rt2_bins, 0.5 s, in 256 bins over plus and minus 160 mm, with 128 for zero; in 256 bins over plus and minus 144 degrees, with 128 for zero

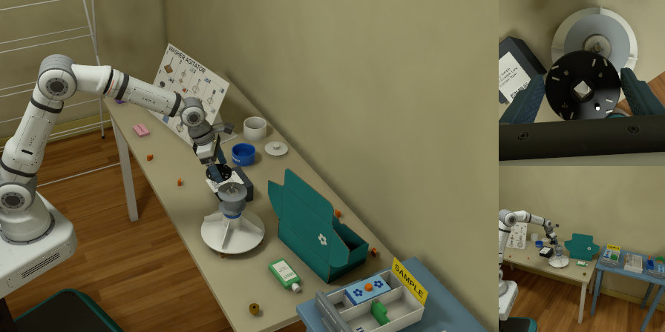R 548 -366 268, 24 -26 -94, -77 -64 -2, 79. Base. Camera -398 -1410 1409, 56 55 -62, 70 -71 1

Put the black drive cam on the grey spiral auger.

0 134 100 117 127 128 125 93 128 128 128
